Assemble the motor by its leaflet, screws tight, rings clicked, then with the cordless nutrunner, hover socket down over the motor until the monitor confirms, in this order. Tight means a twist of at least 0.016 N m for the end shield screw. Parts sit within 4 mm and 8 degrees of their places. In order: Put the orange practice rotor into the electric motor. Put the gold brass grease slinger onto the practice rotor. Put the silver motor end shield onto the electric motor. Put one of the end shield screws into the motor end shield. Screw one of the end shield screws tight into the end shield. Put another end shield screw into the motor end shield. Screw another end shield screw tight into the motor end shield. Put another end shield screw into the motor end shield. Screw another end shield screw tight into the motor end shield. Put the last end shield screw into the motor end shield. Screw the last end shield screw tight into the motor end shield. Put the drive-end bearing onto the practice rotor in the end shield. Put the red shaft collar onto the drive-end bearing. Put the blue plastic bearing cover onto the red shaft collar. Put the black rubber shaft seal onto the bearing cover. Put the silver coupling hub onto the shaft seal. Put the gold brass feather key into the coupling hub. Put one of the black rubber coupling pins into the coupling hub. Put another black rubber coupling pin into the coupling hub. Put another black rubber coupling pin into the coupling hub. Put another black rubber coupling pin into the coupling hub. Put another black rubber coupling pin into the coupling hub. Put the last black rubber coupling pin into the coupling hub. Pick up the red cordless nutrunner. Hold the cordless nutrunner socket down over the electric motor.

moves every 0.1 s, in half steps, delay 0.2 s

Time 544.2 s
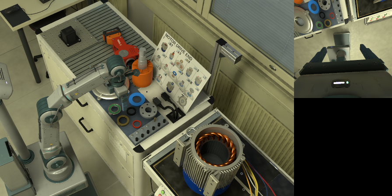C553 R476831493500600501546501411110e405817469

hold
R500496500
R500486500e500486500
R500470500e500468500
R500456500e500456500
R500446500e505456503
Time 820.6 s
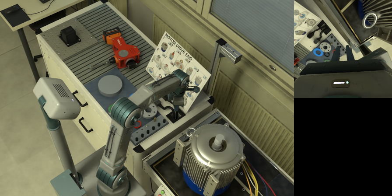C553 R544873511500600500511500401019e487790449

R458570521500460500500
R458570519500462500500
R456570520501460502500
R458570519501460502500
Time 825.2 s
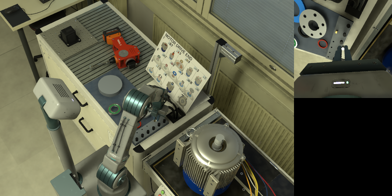C553 R525916523500600501591501458009e497798466

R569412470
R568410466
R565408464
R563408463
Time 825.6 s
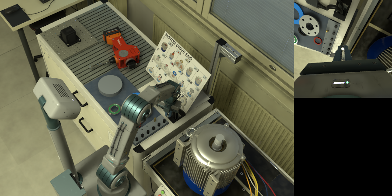C553 R539897517500600501591501458009e497794456

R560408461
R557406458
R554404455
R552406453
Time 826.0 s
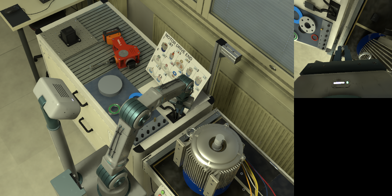C553 R552877509500600501591501459009e495792449

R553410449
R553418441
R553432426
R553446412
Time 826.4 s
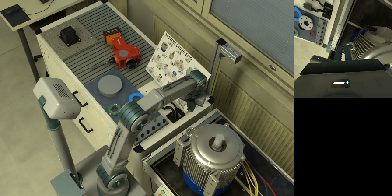C553 R563858499500600501591501459009e495791445

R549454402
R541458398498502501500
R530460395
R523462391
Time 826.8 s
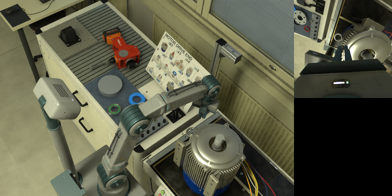C553 R573847481500600501591501459009e496790441

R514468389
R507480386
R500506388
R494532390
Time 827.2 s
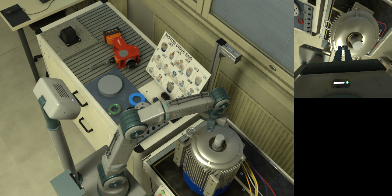C553 R578839458500600501591501458009e495789435

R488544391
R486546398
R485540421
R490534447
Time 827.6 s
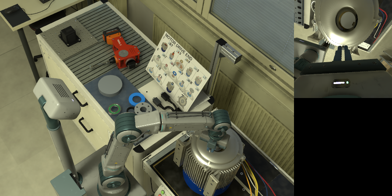C553 R576846436500600501591501458009e490788430

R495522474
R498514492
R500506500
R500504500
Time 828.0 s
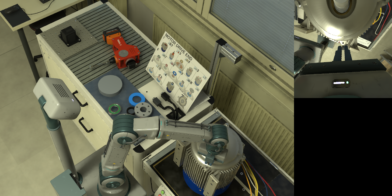C553 R574852426500600501591501458009e488787428

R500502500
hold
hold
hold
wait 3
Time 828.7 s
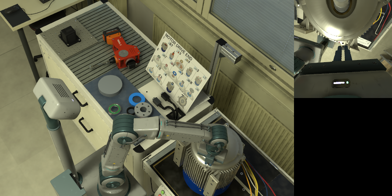C553 R574853426500600500591500458009e488787428

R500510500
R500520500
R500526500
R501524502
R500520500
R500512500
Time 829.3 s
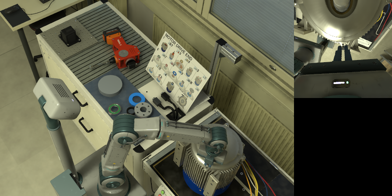C553 R574856426500600500591500458009e488787428

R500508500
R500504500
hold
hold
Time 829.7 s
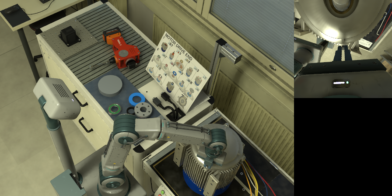C553 R574859426500600500591500458009e488787428

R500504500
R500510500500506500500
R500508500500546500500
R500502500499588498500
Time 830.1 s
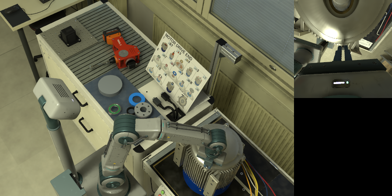C553 R574860426500600500591500458009e488787428

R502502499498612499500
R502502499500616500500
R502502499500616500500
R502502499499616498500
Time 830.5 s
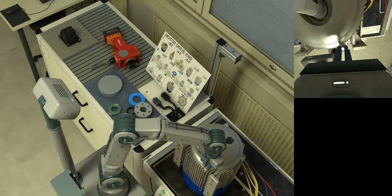C553 R574861426500600500549500413009e488787428

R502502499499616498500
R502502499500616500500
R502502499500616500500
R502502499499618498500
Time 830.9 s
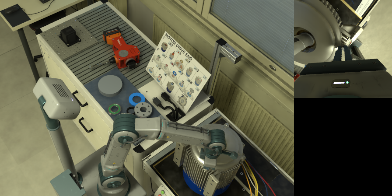C553 R574861426500600500469500405009e488787429

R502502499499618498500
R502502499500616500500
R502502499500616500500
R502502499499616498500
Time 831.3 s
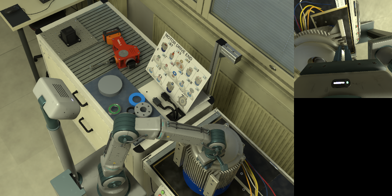C553 R574861426500600500408500460009e488787429

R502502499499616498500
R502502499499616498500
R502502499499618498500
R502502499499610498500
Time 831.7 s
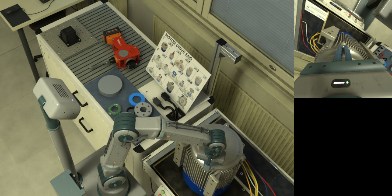C553 R574861426500600500409500541009e489787430

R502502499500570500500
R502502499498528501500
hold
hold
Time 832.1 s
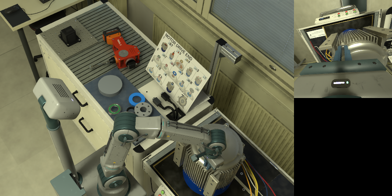C553 R574861426500600500450499586009e489787430

R502502499500452500510
R502502499500406500507
R500500500500384500500
R498498501500382500500
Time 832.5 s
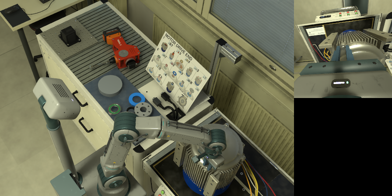C553 R575861426500600500433500575019e489787430

R500498500500382500500
R500500500501384502500
R500500500501384502500
R500500500501384502500
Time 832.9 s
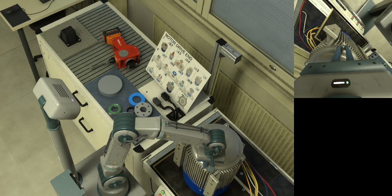C553 R575861426501600500400501500016e488787430

R500500500500382500500
R500500500500382500500
R500500500500384500500
R500500500501384502500
